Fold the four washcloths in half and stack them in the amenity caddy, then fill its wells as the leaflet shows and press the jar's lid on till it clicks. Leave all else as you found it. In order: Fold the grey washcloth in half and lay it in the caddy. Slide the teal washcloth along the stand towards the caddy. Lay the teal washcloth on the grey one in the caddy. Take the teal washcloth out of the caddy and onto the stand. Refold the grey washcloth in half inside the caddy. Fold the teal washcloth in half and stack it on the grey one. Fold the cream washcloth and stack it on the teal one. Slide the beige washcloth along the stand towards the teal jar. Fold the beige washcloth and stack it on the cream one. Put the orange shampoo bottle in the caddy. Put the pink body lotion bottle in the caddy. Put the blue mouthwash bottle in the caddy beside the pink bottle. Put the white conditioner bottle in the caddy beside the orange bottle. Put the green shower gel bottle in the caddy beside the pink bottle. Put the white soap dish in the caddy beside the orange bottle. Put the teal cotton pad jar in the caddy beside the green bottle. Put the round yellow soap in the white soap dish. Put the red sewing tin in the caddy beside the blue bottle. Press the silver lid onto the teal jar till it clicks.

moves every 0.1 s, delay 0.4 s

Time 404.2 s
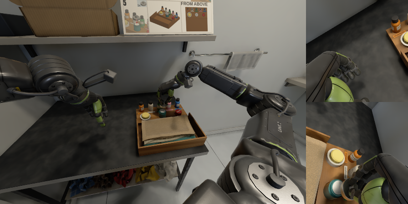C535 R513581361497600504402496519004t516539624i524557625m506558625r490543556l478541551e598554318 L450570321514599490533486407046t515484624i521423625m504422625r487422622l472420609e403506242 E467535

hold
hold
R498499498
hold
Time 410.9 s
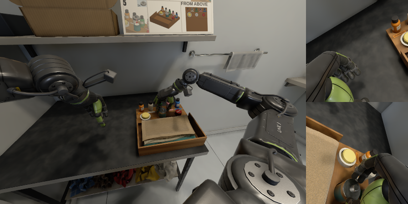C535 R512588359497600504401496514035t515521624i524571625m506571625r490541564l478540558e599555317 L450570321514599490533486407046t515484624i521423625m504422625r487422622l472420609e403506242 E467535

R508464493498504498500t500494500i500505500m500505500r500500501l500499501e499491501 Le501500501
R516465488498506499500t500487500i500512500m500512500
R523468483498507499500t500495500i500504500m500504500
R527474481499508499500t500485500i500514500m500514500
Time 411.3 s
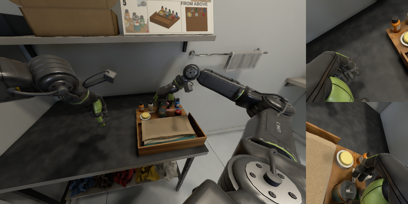C535 R513580358498600502401498515047t515516624i524578625m506579625r490540565l479540559e598554318 L450570321514599490533486407046t515484624i521423625m504422625r487422622l472420609e403506242 E467535

R528478480500508500500t500496500i500504500m500504500
R528482478500507500500t500486500i500514500m500514500
R529484477499507500500t500495500i500505500m500505500
R529488478499507500500t501489499i500510499m500511500
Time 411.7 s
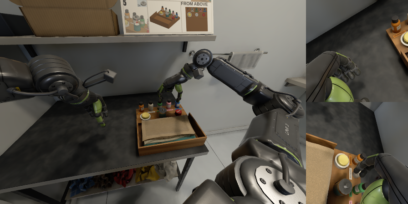C535 R522567353500600500403500525067t515506624i524588625m506588625r490540566l479539560e602552313 L450570321514599490533486407046t515484624i521423625m504422625r487422622l472420609e403506242 E467535

R527492480500507500500
R521495484500505499500t500494499i500506499m500507500
R514497489500503500500
R507498494
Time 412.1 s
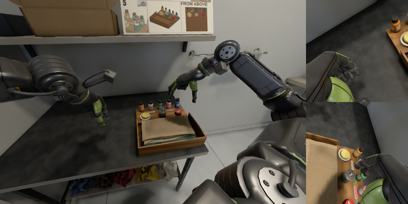C535 R535561344500600500407500536090t515494625i524600626m506599625r490540566l479539560e610553303 L450570321514599490533486407046t515484624i521423625m504422625r487422622l472420609e403506242 E467535

hold
R499499499499500499500
hold
hold
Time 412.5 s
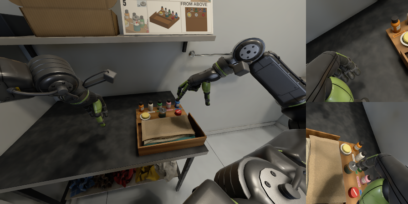C535 R542560339499600501409499541096t515488623i524604625m506606625r490540566l479539560e614554295 L450570321514599490533486406046t515484624i521423625m504422625r487422622l472420609e403506242 E467535

hold
hold
R499500500
R499500501
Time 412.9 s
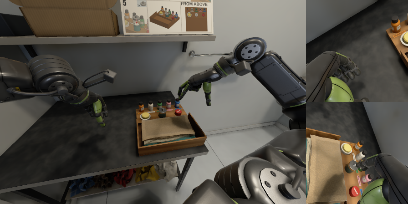C535 R542560339500600500409500541096t515488623i524604625m506606625r490540566l479539560e614554296 L450570321514599490533486407046t515484624i521423625m504422625r487422622l472420609e403506242 E467535

hold
hold
R499499499
hold
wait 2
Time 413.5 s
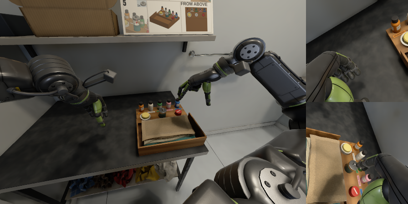C535 R542560339500600500409500541096t515488623i524604625m506606625r490540566l479539560e613554296 L450570321514599490533486407046t515484624i521423625m504422625r487422622l472420609e403506242 E467535

hold
hold
hold
hold
